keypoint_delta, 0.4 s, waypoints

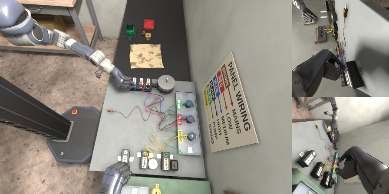R -52 576 -12, 55 78 30, -8 -30 95, 10, tips 15 29 124, 15 65 126, 6 43 74, -10 40 66, -21 39 59. L -60 696 437, 83 54 11, -19 9 98, 0, tips 11 -40 122, 15 -60 126, 6 -45 63, -10 -43 56, -22 -42 51. Base. Camera 752, 3 89 45, 100 -3 0

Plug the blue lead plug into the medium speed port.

R502500501499502495499499504t500500500i500500500m500500500r500500499l500500499 L506517508495505505495506505t508474487i508536481m500500500r500501500l501500501 B500500500
